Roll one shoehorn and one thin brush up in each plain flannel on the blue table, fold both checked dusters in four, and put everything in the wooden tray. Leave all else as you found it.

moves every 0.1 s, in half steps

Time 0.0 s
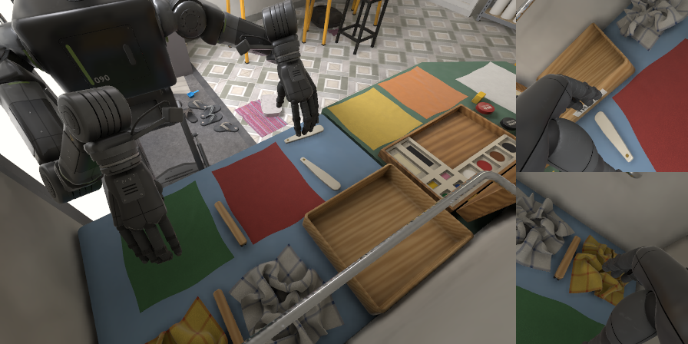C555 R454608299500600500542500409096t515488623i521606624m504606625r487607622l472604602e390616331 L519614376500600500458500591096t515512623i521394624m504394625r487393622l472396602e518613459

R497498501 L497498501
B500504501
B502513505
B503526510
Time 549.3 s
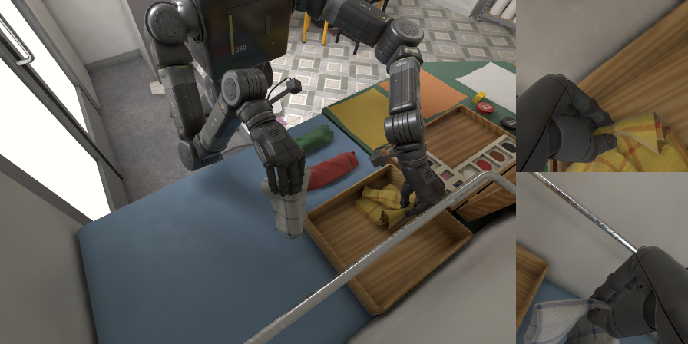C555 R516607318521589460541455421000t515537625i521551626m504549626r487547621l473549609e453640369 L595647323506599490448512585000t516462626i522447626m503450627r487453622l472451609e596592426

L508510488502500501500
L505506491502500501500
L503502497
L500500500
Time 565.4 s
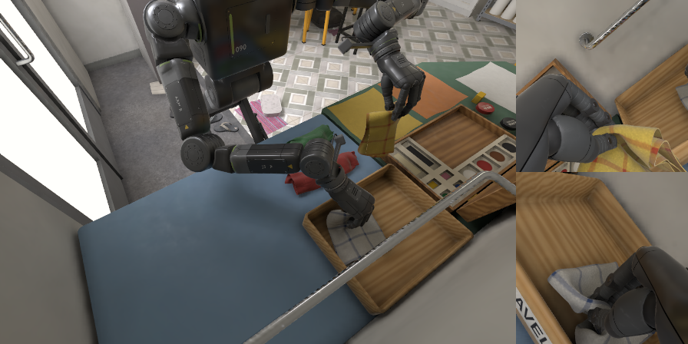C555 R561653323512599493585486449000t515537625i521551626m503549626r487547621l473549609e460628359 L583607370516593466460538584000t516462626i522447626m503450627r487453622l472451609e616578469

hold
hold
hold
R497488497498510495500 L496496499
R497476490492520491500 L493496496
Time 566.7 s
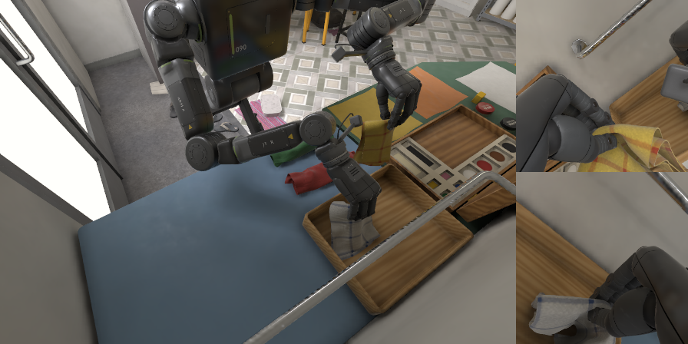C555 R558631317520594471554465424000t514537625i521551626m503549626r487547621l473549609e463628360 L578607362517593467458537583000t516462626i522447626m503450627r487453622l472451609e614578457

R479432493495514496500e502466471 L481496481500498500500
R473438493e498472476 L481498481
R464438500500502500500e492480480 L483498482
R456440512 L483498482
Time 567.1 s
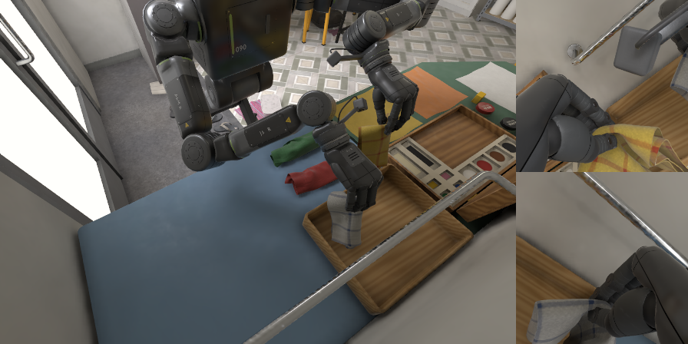C555 R553618315520593468548462421000t514537625i521551626m503549626r487547621l473549609e463622355 L575607358517593467457537582000t516462626i522447626m503450627r487453622l472451609e612578451

R447448518 L483498482
R443454518 L483496482498498499500
R440470513t501512496i499492497m501497498 L482496483
R440484509t501514496 L482498483500498500500
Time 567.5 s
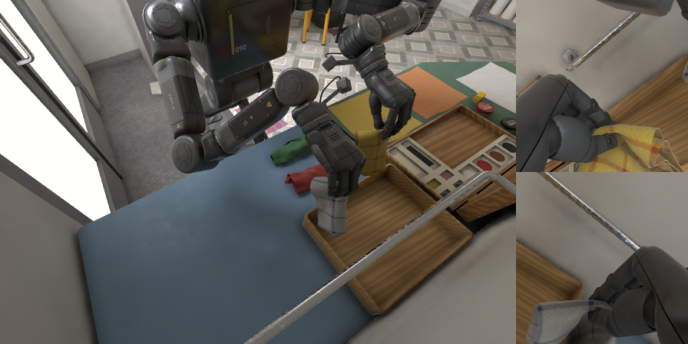C555 R541609318520593468548462421000t514537625i521551626m503549626r487547621l473549609e457621352 L572607354517593467457538582000t516462626i522447626m503450627r487453622l472451609e610579445

R440492503t502515495i499491497m501496498 L483498482
R439494500t501511497i500493498m500497499 L483498482
R435494499500502500500 L483498482
R431494498 L483498482
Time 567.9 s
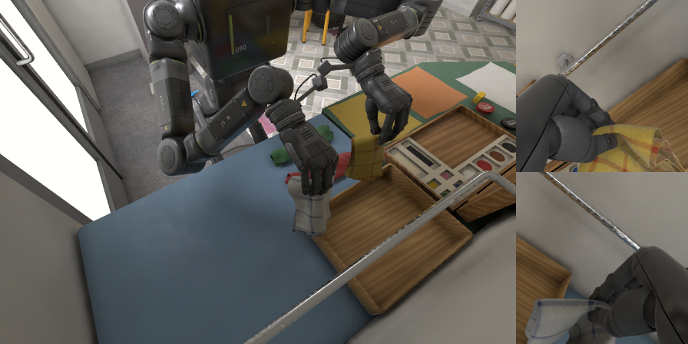C555 R529608318520593468548462421000t515537625i522550626m504549626r487547621l473549609e447623352 L569607350517593467456537582000t516462626i522447626m503450627r487453622l472451609e608579440

R428494494500504500500e439500498 L482496483
R427496490 L484496484
R432496489 L484498486
R437498491500502500500 L486498487
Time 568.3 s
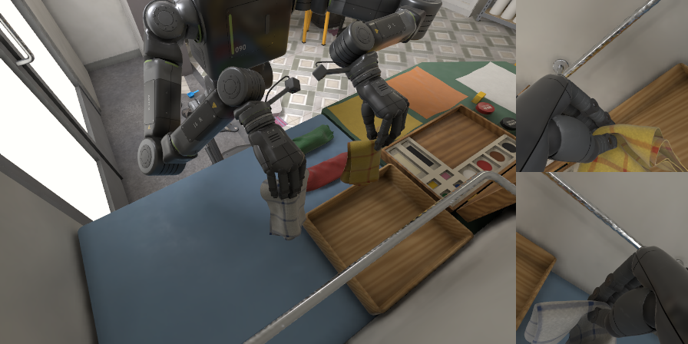C555 R516607316519593467547462420000t515537625i522550626m503549626r487547621l473549609e434624352 L566607346518593467456537582000t516462626i522447626m503450627r487453622l472451609e605579435

R450496491 L489498490
R462496493501502503500 L494498494
R480498497
L499498502500498500500
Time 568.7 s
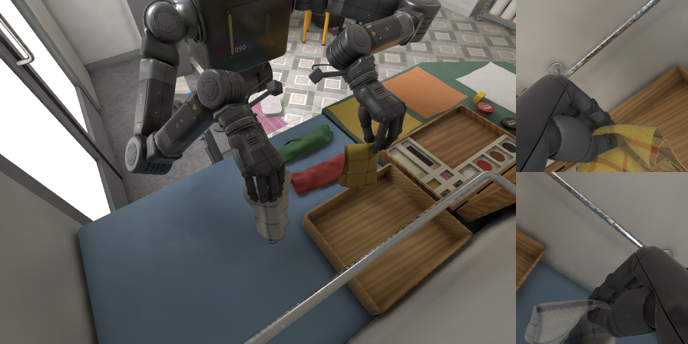C555 R506607314518593468546463419000t515537625i522550626m503549626r487547621l473549609e427623353 L564607344518593467456537582000t516462626i522447626m503450627r487453622l472451609e604579433

hold
hold
hold
hold
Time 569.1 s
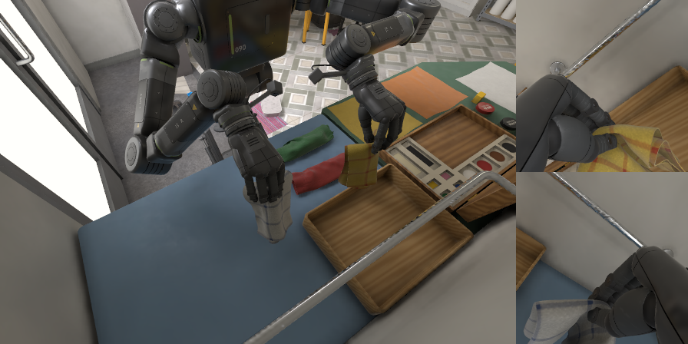C555 R506607314518593468546463419000t515537625i522550626m503549626r487547621l473549609e427623353 L564607344518593467456537581000t516462626i522447626m503450627r487453622l472451609e604579433

L501498503
R502498505 L503498503
hold
R501496503
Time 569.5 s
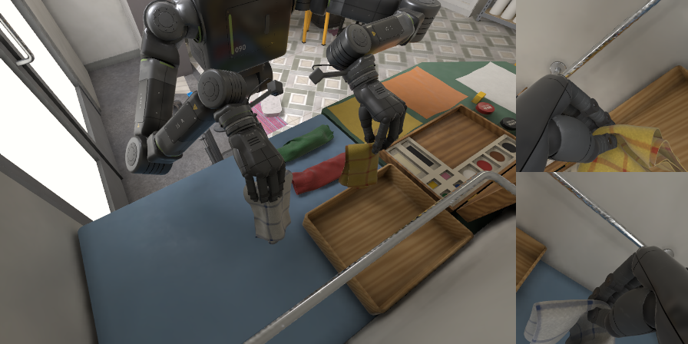C555 R506607314518593468546463419000t515537625i522550626m503549626r487547621l473549609e427623353 L564607344518593467456537581000t516462626i522447626m503450627r487453622l472451609e604579433

hold
hold
hold
B499499500
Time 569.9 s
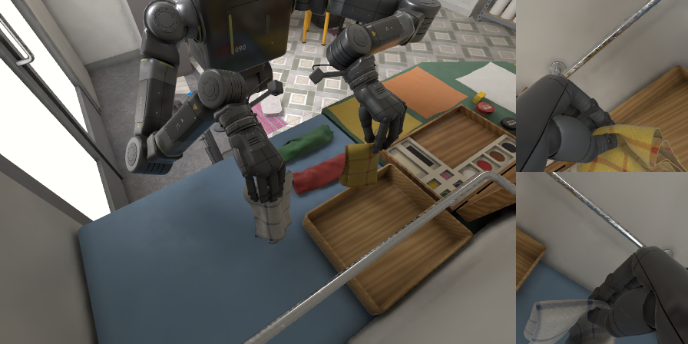C555 R506607314518593468546463419000t515537625i522550626m503549626r487547621l473549609e427623352 L564607344518593467456537581000t516462626i522447626m503450627r487453622l472451609e604579433

B494496500
L499496504 B485490500
B474484500
R489496507499500497500 B464478500
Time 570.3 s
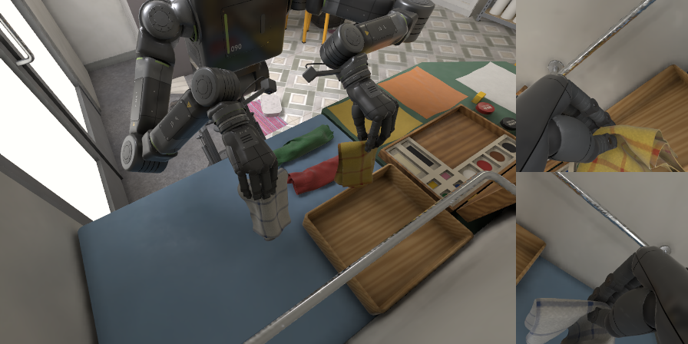C555 R503607316518593468546463419000t515537625i522550626m503549626r487547621l473549609e420623356 L561608346517593467455537582000t516462626i522447626m503450627r487453622l472451609e597579436

B457473499
B452469499
B448466499
B447466500
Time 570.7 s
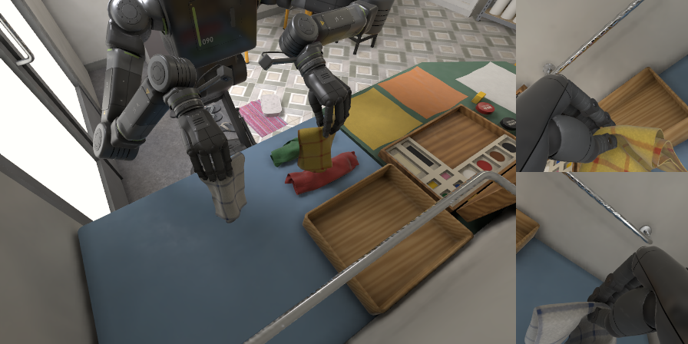C555 R477607328519593467545463419000t515537625i522550626m503549626r487547621l473549609e398624367 L535607358518593467456537582000t516462626i522447626m503450627r487453622l472451609e575579447

B448466500
B450468499
B454471499
B461475500
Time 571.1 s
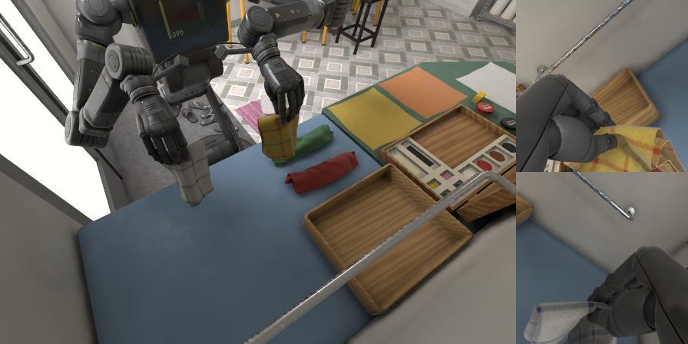C555 R455607338519593468545463419000t515537625i522550626m503549626r487547621l473549609e374624378 L513607368518593467456537582000t516462626i522447626m503450627r487453622l472451609e551579458

B469480500
B479486500
B489493500
hold
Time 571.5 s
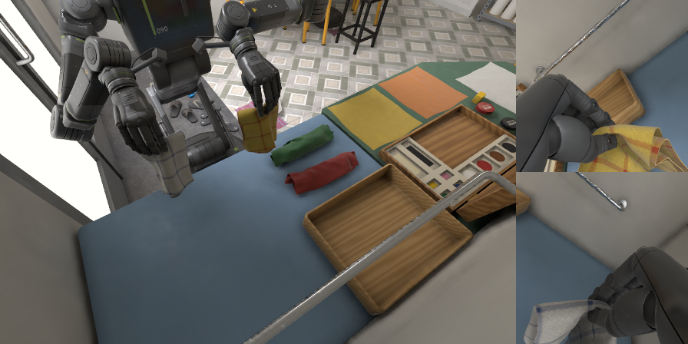C555 R441607345519593467545462419000t515537625i522550626m503549626r487547621l473549609e363624383 L500606375518593467456538582000t516462626i522447626m503450627r487453622l472451609e541579463

hold
hold
hold
hold
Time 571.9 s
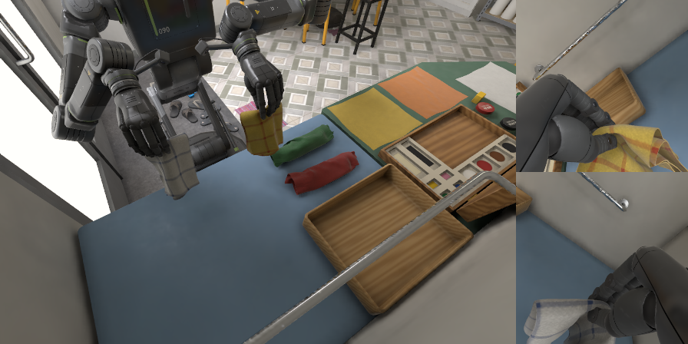C555 R443607344518593468545463419000t515537625i522550626m503549626r487547621l473549609e363624383 L501607374518593467456537582000t516462626i522447626m503450627r487453622l472451609e541579463

hold
hold
R502498501
hold
